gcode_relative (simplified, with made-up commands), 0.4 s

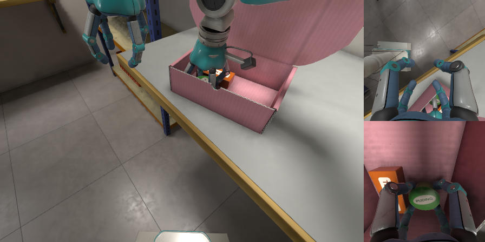R 512 -48 802, 9 3 -99, -21 98 1, 49, tips 0 -31 122, 31 0 123, 0 31 123, -31 0 123. L 454 125 923, -1 20 -98, 67 73 14, 54, tips 0 34 123, 34 0 123, 0 -33 123, -34 0 123. Base. Head 1 51. Camera 153 2 1090, 63 1 -78, 2 -100 0

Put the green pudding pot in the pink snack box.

T1 G91 G1 X0.0 Y0.0 Z0.0 A0.0 B0.0 C0.0 S58.4
T1 M100 (thumb) 0.0 -11.5 2.0
T1 M100 (index) 17.9 -1.0 3.3
T1 M100 (middle) -1.0 18.0 3.4
T1 M100 (ring) -18.0 -1.0 3.3
T2 G91 G1 X0.0 Y0.0 Z0.0 A0.0 B0.0 C0.0 S54.0
